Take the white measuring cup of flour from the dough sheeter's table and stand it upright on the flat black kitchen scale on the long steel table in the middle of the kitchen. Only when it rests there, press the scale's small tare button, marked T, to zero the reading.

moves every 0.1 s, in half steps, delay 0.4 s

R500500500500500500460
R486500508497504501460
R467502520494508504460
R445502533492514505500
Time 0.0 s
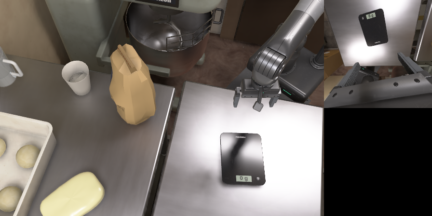C564 R574763382503600498400503500110e631708465

R427502542488518509500
R415500552486522510460
R411500557485522512460
R408502560485522512460
R408502560485524512460
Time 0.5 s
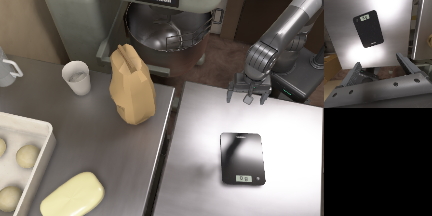C564 R565764387499600493400500508098e630708468

R407500562485524512500
R409498563485524512500
R411500563485524512500
R411500563485524512500
R411498563485522512500
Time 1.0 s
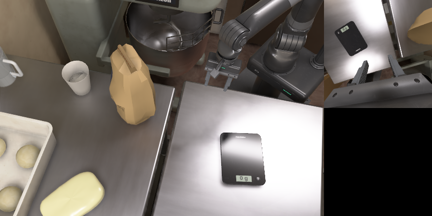C564 R541764402487597481405493529053e628706475

R410498565485522512500
R410498565485524512500
R410500565485524512500
R410500565484524513500
R410500565484524513500
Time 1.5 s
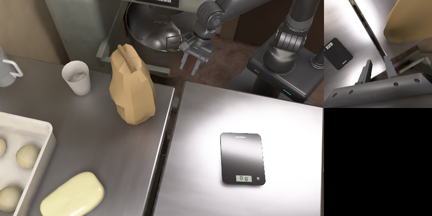C564 R516764419472592472414489550036e624706477

R409502563485524512500
R406502559485524512500
R403504556485524512500e447522470
R402508552485524512500
R399512544487522512500
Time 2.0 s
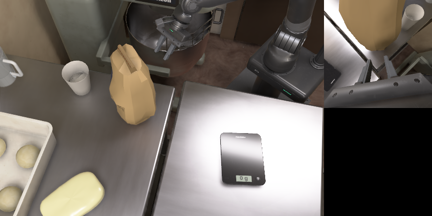C564 R492764436456583467429490570036e617708474

R397514537485522512500
R394520527485524512500
R394522521484524513500
R394526510484524513500
R394528506485524512500
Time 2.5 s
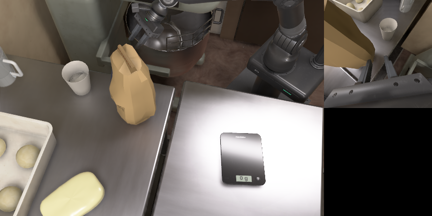C564 R465766450441574468446494584036e602714467

R397530496485522512500
R403530492485522512500
R412530489485520512500
R425530485488518510500
R439526486490516509500
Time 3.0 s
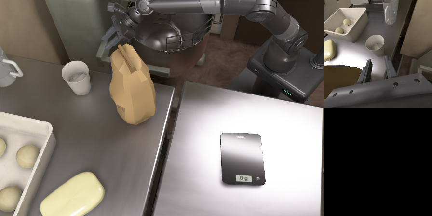C564 R436773454427563473467502594036e581727462

R452524487493512506500
R469514493494508504500
R487506495
hold
R500500500
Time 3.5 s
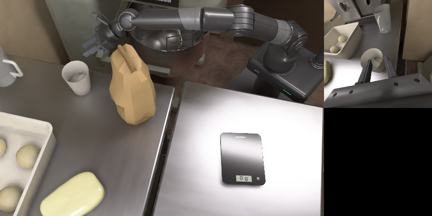C564 R416781451418554479483511598036e564743459

hold
R492512499
R478532496
R464550493
R455558490
R453558489
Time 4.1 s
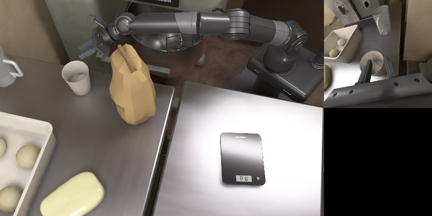C564 R413783451417552480485513598036e561747458

R458552491
R467540492
R473532492
R483520494
hold
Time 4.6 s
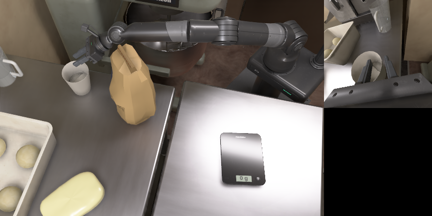C564 R403795449417553480485513598036e552760459

R498500499
R500500500
hold
hold
R500500500500500500494
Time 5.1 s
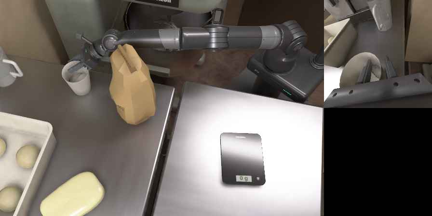C564 R397803447417553480485513598036e546770461

hold
hold
hold
R500498500500500500494
hold
R500500500500500500494
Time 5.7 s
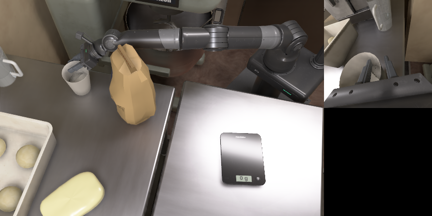C564 R397803447417552480485513598035e546770461

hold
R500500500500500500494
hold
hold
hold
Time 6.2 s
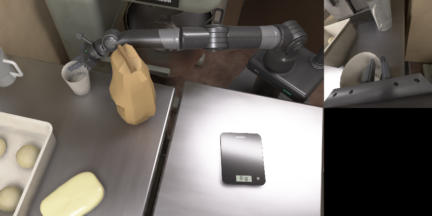C564 R397803447417552480485513598018e546770461

R502496501500500500494
R502486501
R503474499
R506460500
R512454502
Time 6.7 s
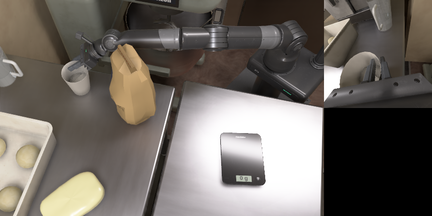C564 R397803447417553480485513598016e546770461

R516456504
R516466502
R510482502
R504492501
hold
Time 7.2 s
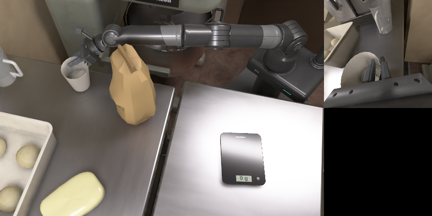C564 R399795447417552480485512598016e547767462

hold
hold
hold
hold
R516492510500496500500
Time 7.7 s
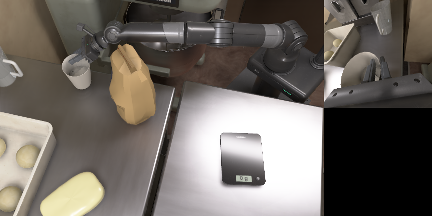C564 R400791448417553481485512598016e549763461

R533488521500494500500e530448498
R553480530498490499500e545426506
R564482534498488499500e553414519
R580476542500486500500
R593476543501482498500
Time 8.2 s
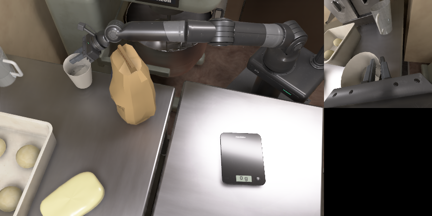C564 R402791449417552479483512598016e550761461

R601474539499480497500
R605476534499480497500
R610478525500480500500
R612478520500480500500
R612482507499480497500
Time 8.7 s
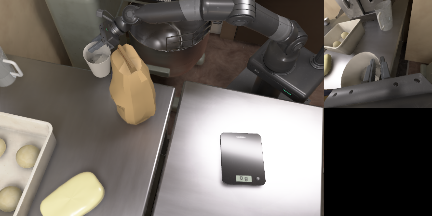C564 R423786459421552469470512595016e565738467

R613484493499480497500
R612488479501480498500
R610492466501480498500
R603496451499480497500
R599498440498480499500
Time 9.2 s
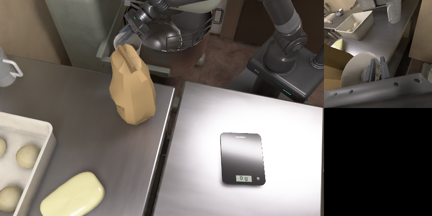C564 R453780464428552455454513588016e587718479

R594502430498480499500
R591504425499480497500
R586504423501482498500
R582506417500482500500
R580506414498480499500
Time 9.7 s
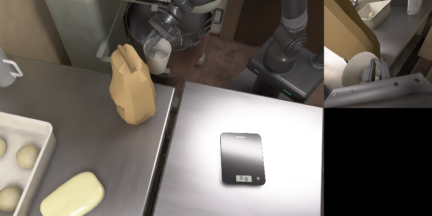C564 R481779452437552442439512578016e608709485

R580508414499480497500
R578508416501480498500
R579508412500480500500
R577510411498480499500
R577510413499480497500
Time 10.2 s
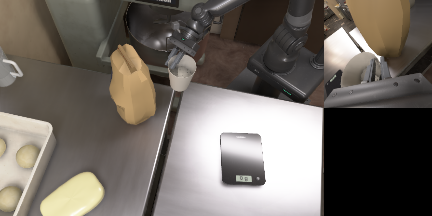C564 R504781431448552432426513566016e622706489

R577510413501480498500
R577512411500480500500
R577514413498482499500
R574516414498482499500
R575518412500480500500
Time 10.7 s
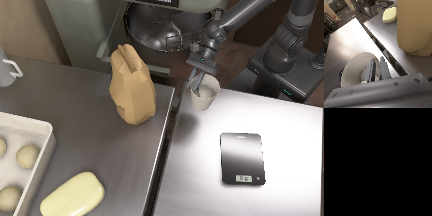C564 R523784409460552425417513554016e627705489

R574520414501480498500
R569520421501482498500
R563524427498484499500
R556526435498486499500
R548530445500488500500
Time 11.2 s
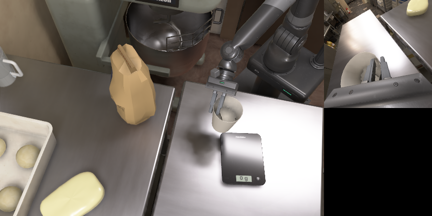C564 R546789384475553419408512536016e627705486

R535530455
R528532465
R518532479
R510530489
R504516495
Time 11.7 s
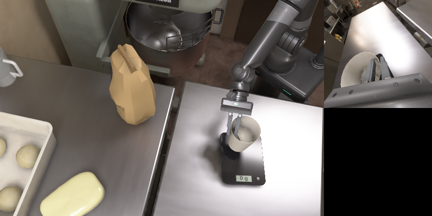C564 R561796366486553416404512524016e623706478

hold
R499498502501500498500
hold
hold
hold
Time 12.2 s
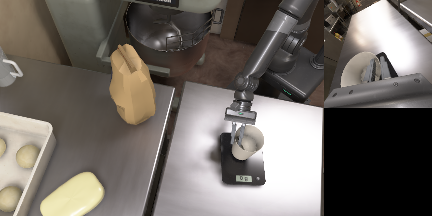C564 R564803362486552416404512524016e620708472

hold
hold
R500500500
R500506500
R502510501
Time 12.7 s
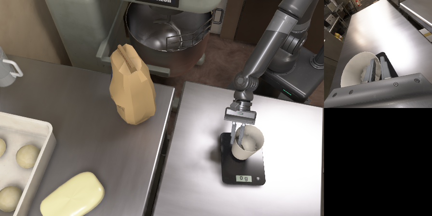C564 R564803362486553416404513524016e620708472

R502510501
R500508500
R499510502
R499510502
R500510500
R500510500
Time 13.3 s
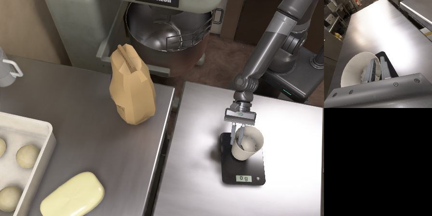C564 R565805362486553416404513524016e620708471

R500510500
R500510500
R500498500500500500500
hold
R500496500497500501504
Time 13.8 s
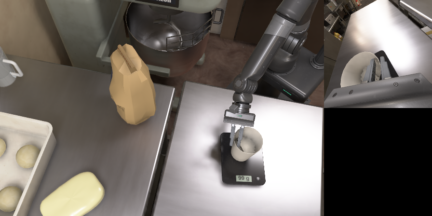C564 R564808362486553416404513524015e618709470

hold
hold
hold
hold
R500500500499500502515
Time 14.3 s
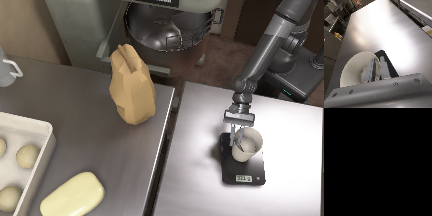C564 R564808362487553416404514524015e618709469

hold
hold
hold
hold
hold
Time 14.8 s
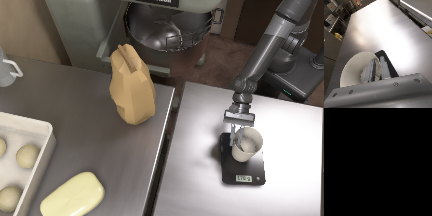C564 R564808362486553416404513524015e618709469

R499494502
R500476506
R501454509502498501500
R503438499509496503500
R502436484517496506500
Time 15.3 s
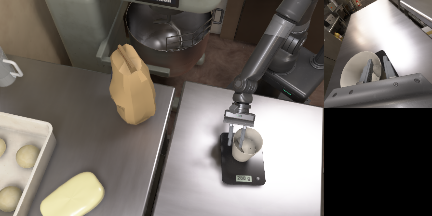C564 R565808362486552416404513524030e618709469

R502452465523494508500
R503470450526492510500e508504471
R509488440528492510500e511510447
R522504434529492513500
R532522437533492514500
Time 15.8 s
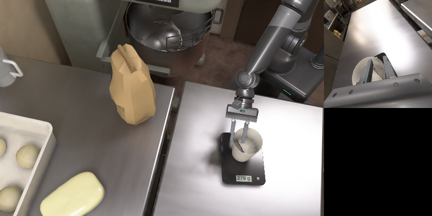C564 R565796361487557419403509523030e623707476

R541532445533492514500
R548542456531492514500
R551548465531492514500
R550556474531492514500
R548562479531492514500
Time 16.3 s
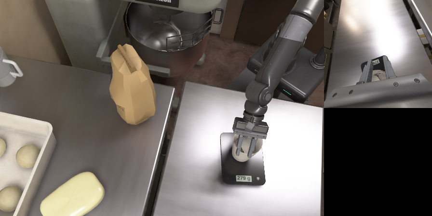C564 R569794346485575436401493515030e626710462

R540568485532492512500
R533570491532490512500
R523568496523494508500
R518560496511498504500
R510548497
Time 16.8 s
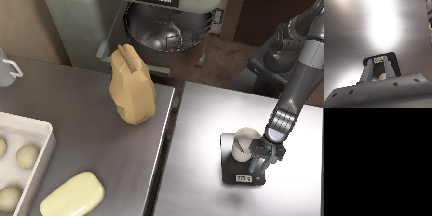C564 R582808337479588459403478503030e635717445

R505538498
R500524500
hold
hold
hold
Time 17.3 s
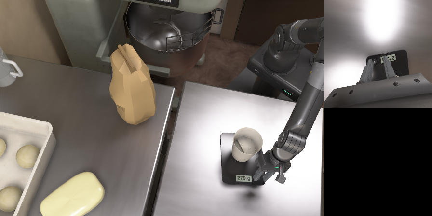C564 R588825335474593473404472494030e640724432

R502500501500498500470
R499506502
R499510502
R499510502
R499510502
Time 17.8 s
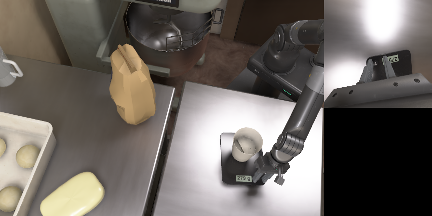C564 R588828335474593473404472494030e640725431

R499510502
R499510502
R499510502
R499510502
R499508502
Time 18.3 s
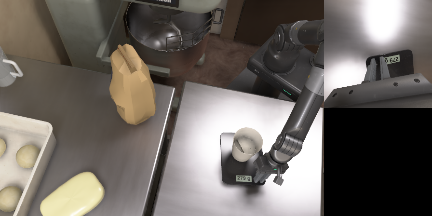C564 R588830336475593473404472494009e640725431

R500508500
R500508500
R500500500
hold
hold
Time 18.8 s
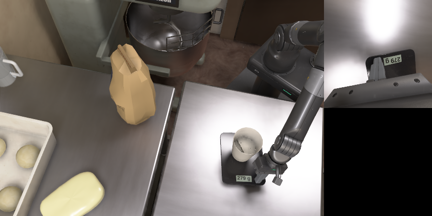C564 R588833336475593473404472494000e639726430

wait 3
R500500500
R500490500
R500476500
R500460500
R500454500
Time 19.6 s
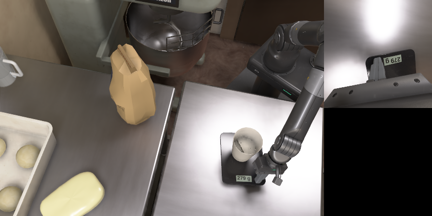C564 R588833336475593473404472494000e640726430

R500468500
hold
hold
hold
R496474499500502500540
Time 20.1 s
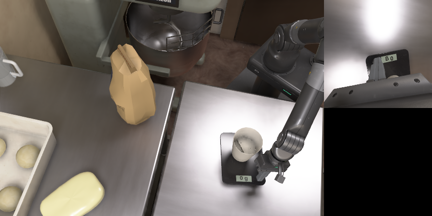C564 R588825336475593473404472494000e640724433

R492446497500502500540
R491422497500500500540
R491414497500500500540
R492410497500500500540
R493418495500500500540
R492430497500500500540
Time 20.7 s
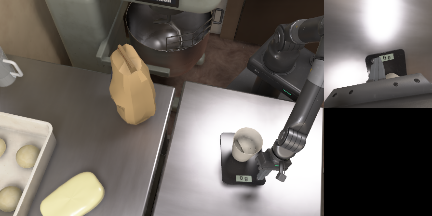C564 R587819336474593473404472494000e640722435

R494442498500500500540
R496454499500500500540
R498464499500500500540
R498480499500500500540
R500494500500500500540
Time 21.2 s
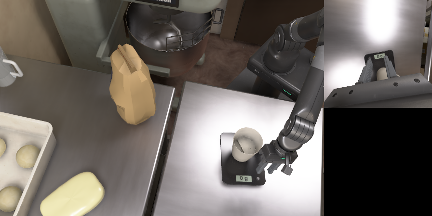C564 R585797335475593473404472494039e639719440

R500500500500500500535
hold
hold
hold
hold
